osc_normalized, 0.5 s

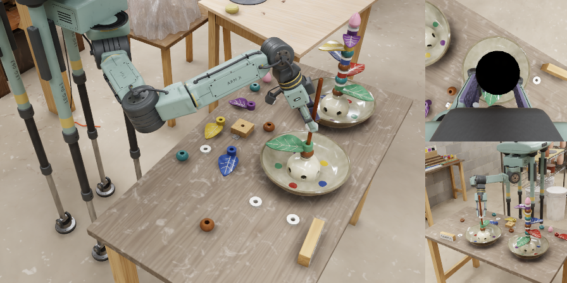R 863 115 208, 42 24 -88, 50 -87 0, 34. Base. Camera 1155 -851 998, -40 63 -67, 84 55 0

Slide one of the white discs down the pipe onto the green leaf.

[0.001, 0.000, -0.332, 0.000, 0.000, 0.000, 0.50, 0.000, 0.000, 0.000]
